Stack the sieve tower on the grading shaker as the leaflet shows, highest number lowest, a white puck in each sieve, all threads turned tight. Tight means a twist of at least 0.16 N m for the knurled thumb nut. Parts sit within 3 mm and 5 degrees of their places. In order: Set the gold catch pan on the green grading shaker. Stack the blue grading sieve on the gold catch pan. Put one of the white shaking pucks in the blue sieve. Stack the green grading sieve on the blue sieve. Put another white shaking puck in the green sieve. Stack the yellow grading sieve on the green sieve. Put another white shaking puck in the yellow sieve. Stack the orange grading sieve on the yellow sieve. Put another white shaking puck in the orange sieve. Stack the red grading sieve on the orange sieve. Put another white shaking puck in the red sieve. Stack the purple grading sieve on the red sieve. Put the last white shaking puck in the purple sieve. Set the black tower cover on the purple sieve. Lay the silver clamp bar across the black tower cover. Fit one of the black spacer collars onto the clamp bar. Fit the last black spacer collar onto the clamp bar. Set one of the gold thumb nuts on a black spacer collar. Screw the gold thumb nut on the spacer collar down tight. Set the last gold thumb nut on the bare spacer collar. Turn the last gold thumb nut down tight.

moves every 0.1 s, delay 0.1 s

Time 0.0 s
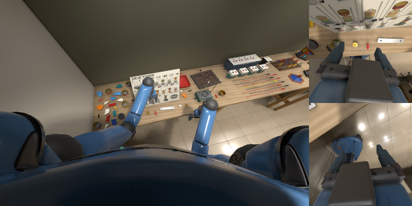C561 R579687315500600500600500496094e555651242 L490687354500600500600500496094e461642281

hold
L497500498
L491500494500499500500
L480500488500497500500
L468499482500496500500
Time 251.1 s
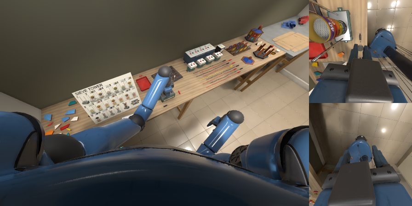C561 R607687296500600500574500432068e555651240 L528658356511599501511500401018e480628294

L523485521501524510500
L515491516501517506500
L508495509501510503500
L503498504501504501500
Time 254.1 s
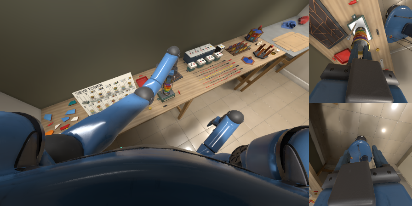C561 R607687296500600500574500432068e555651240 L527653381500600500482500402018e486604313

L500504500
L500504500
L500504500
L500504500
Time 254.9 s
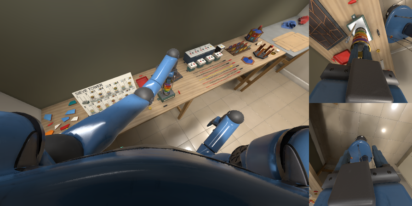C561 R607687296500600500574500432068e555651240 L527657381500600500482500402018e486605312

L500504500
hold
hold
L500500500500500500510
L500500500500500500503
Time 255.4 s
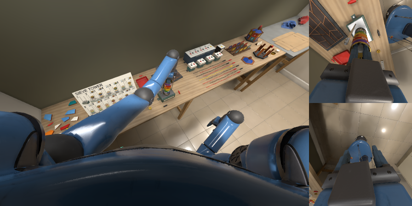C561 R607687296500600500574500432068e555651240 L527658381500600500482500402018e486605312

hold
hold
hold
hold
hold
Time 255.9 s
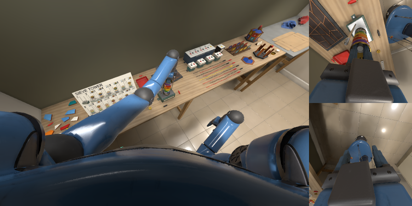C561 R607687296500600500574500432068e555651240 L527658381500600500482500402021e486605312

L500494499
L500488499
L500486500
L500487500
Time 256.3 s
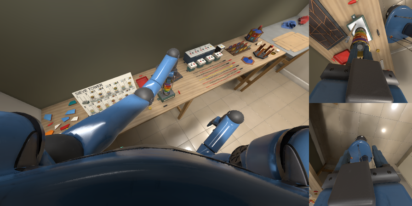C561 R607687296500600500574500432068e555651240 L527655381500600500482500402021e486605312

L500492500
hold
hold
L499499500
hold
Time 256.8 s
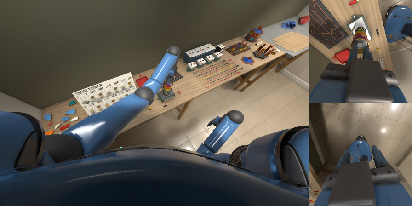C561 R607687296500600500574500432068e555651240 L527652381500600500482500402021e487604313

hold
hold
L500493500
L499484500
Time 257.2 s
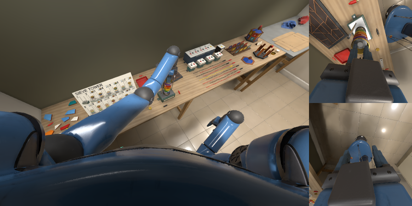C561 R607687296500600500574500432068e555651240 L527651381500600500482500402021e487604313

L496472503
L491464505500501501500
L481469509500502501500
L470481512500503500540
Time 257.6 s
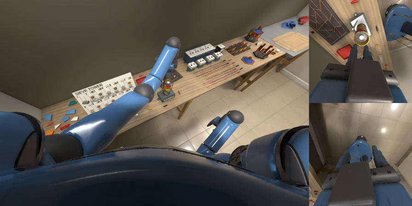C561 R607687296500600500574500432068e555651240 L522638384500600500480500402021e485600316

L459502512500504500540
L452521508499503500540
L453535498499501500540
L458541487500499500533
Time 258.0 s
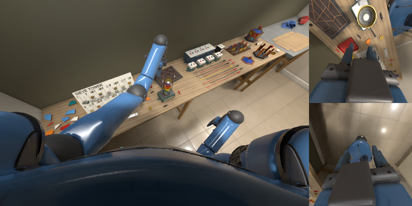C561 R607687296500600500574500432068e555650240 L503645386500600500476500403056e475609315

L463542476501496500500
L468541468501494501500
L471540461500493501500
L472538458499492500500
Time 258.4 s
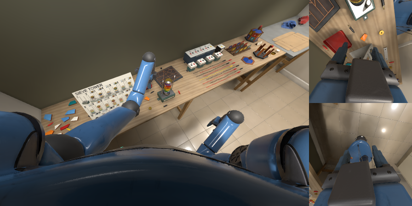C561 R607687296500600500574500432068e555651240 L488664373500600501484501401075e465629300

L471536457499492500500
L470534456500492500500
L467530456500491500500
L463527457500491500500
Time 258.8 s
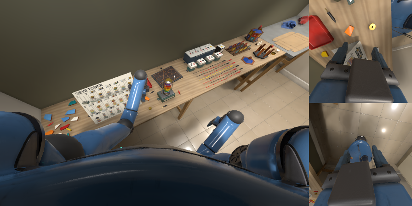C561 R607687296500600500574500432068e555650240 L475679354500600501497501400075e456643279

L460523459499491501500
L456519460499491501500
L452514464500491500500
L449511466500492500500
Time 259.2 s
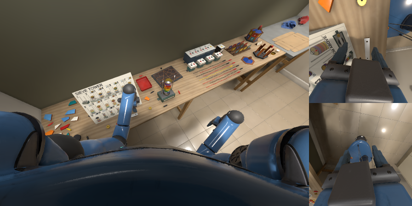C561 R607687296500600500574500432068e555651240 L455687336500600501511501401075e448649259

L446507468500492501500
L445505469499492501500
L445503471499492501500
L444501472500493501500
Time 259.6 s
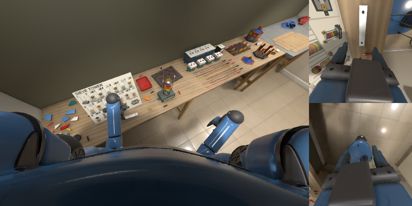C561 R607687296500600500574500432068e555651240 L431690322500600500523500403075e446651246

L443500472500493501500
L443501473499493500500
L442501474499493500500
L442501474500494501500
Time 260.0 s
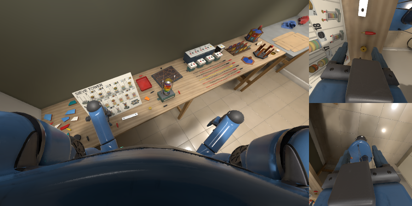C561 R607687296500600500574500432068e555651240 L410690311501600500532500405075e447651243

L442501474500494501500
L442502473499494501500
L442503473499494501500
L441505473500494501500
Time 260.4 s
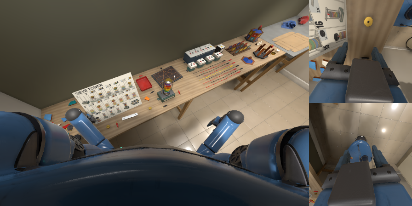C561 R607687296500600500574500432068e555651240 L382691298501600500542500409075e442650248

L441506473500494501500
L443508473499494501500
L449510476499495501500
L457511480500496501500
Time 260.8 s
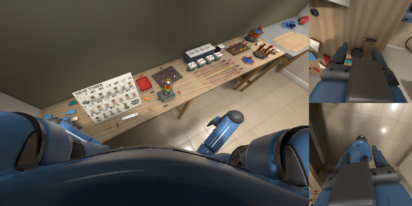C561 R607687296500600500574500432068e555651240 L358695286500600500550500414075e430649252

L470509487500497501500
L484507493
L493505498
L498503500
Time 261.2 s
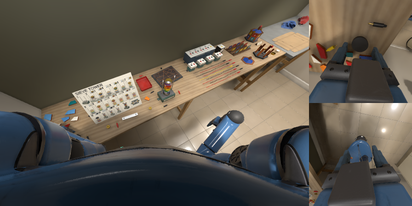C561 R607686296500600500574500432068e555651240 L350698282500600500553500415075e425647253

hold
hold
hold
hold
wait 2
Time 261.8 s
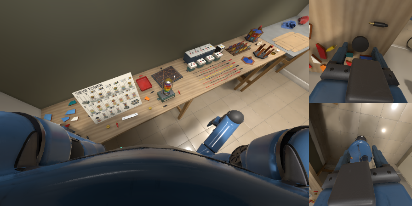C561 R607687296500600500574500432068e555651240 L350699282500600500553500415075e424647253

hold
L500505501
L500510500
L499513500
L499514500
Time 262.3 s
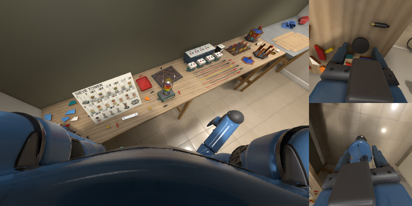C561 R607687296500600500574500432068e555651240 L350703282500600500553500415075e424647253

L499511500
L500507500500500500460
L500503500500500500460
L500500500500500500460
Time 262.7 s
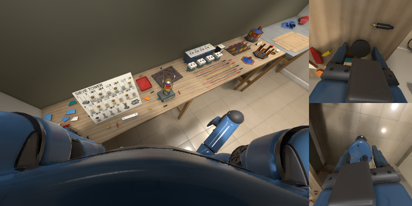C561 R607687296500600500574500432068e555651240 L350706282500600500553500415075e424647253

L500499500500500500460
L500500500500500500460
L500500500500500500490
L500500500500500500490
L500500500500500500490
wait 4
L501493500
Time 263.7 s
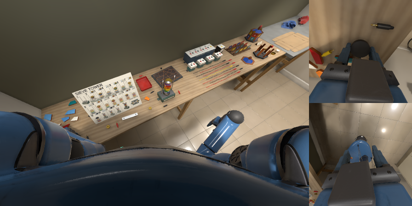C561 R607687296500600500574500432068e555651240 L349706282500600500553500415057e424647253

L503485501
L512477506500501500500
L525474512500502500500
L540476520500504500500
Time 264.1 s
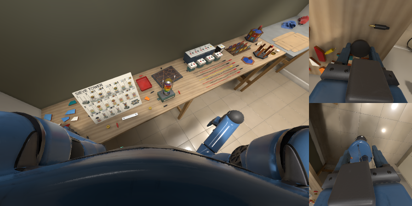C561 R607686296500600500574500432068e555651240 L354699284499600500552500414057e428648252

L551481525500505500500
L556487528500505499500
L557491529500506499500
L557493529500506499500
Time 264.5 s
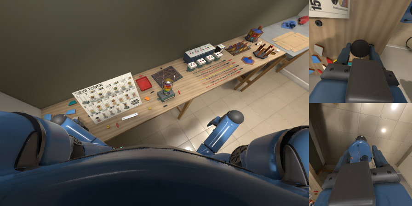C561 R607687296500600500574500432068e555651240 L375691295499600500545500411057e440650249

L558496528500506499500
L559498528500506499500
L559499528501505499500
L559499529501505499500
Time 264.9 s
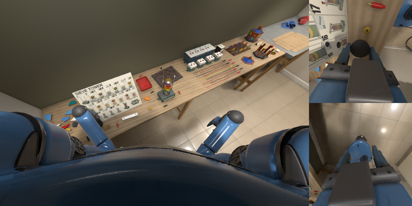C561 R607687296500600500574500432068e555651240 L401689308499600499537500407057e447651244

L559500530500506499500
L557500531500507499500
L557500532500506499500
L556498533500506499500
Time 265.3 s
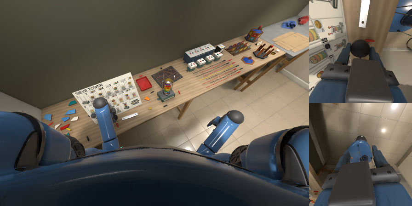C561 R607687296500600500574500432068e555651240 L426689321499600499528500404057e446650247

L555496536501507499500
L554493538501507499500
L552490540500507499500
L549486542500507500500
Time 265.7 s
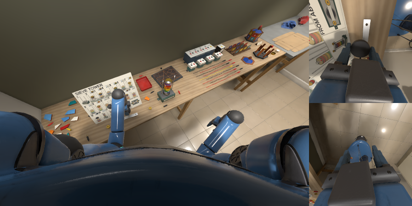C561 R607687296500600500574500432068e555651240 L447688334499600500520500402057e447650257

L546482543500507500500
L543478545501507499500
L540475546501507499500
L537471546500507500500
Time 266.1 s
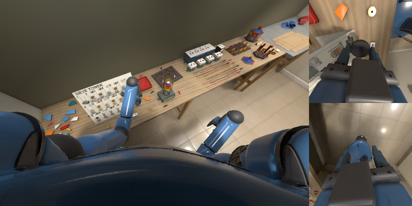C561 R607687296500600500574500432068e555651240 L469679355499600500508500400057e455641283

L534468546500507500500
L532465545501507499500
L532462543501507499500
L533460538501507500500
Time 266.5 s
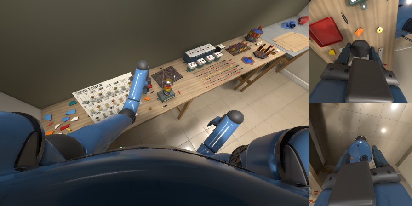C561 R607687296500600500574500432068e555651240 L484665375500600500497500400057e464625304

L536458532500506500500
L540457523500505500500
L545457513501505500500
L550463500501505500500
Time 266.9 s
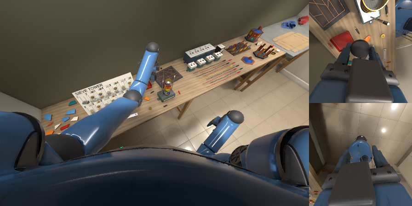C561 R607687296500600500574500432068e555651240 L501646388499600499488499401057e476606317

L551471490500504499500
L545489485
L536507485500501500500
L522524489500501500500
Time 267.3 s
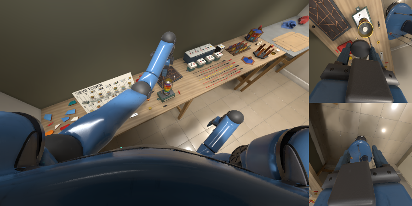C561 R607687296500600500574500432068e555651240 L522638384499600500483500401057e486599316

L511532494
L503524498
L500510500
L500505500
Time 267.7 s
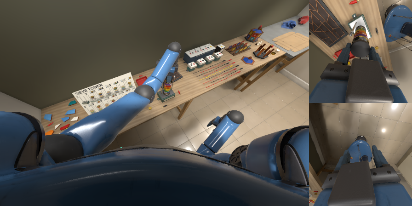C561 R607687296500600500574500432068e555651240 L527648382499600500482500402057e487602314

L500506499
L500505499
L500504500
hold
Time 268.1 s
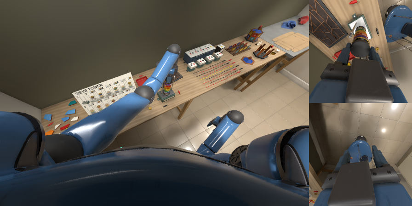C561 R607687296500600500574500432068e555651240 L527651382499600500482500402057e487603314

hold
hold
L500500499
hold
